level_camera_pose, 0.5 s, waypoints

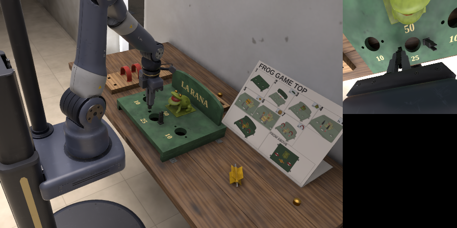R -37 725 1046, 0 100 0, 55 0 -84, 11. Base. Camera 832, 4 60 80, 100 -7 0
R491681512500600500555500416011 B500500500

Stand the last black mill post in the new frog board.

R491683511500600499555499416000
